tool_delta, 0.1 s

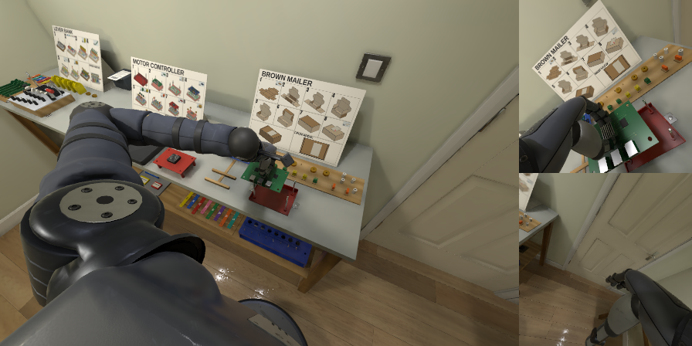R 545 290 -116, 0 100 0, 62 0 78, 96, tips 15 -12 123, 21 106 124, 4 106 125, -13 107 122, -28 104 102. L 22 494 420, 0 100 0, -43 0 -90, 22, tips 15 -28 124, 24 -65 125, 6 -65 125, -10 -41 57, -22 -41 52. Base. Head 38 50. Camera 621, 0 77 64, 100 0 0

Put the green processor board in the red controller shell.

R500500500 L531497505500500500486t501490498i499505499m500505499r500500500l500500500 B500500500 E499500
